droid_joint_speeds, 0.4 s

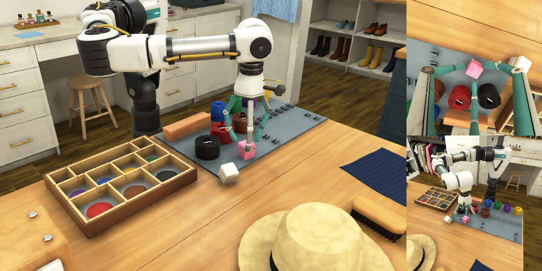R joints 94 48 -88 82 -90 94 -26, 596 -240 57, 0 0 -100, -50 -87 0, 56, tips 0 -34 200, 30 17 200, -30 18 200. Torso joints 331. Base. Camera 937 -999 543, -47 73 -49, 84 54 -1

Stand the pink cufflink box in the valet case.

[-0.01, 0.00, 0.00, 0.00, -0.01, -0.02, 0.00, 0.69, 0.000, 0.004, 0.000, 0.000, 0.000, 0.000, 0.003, -0.002, 0.000, 0.000, 0.000, 0.000, 0.000]
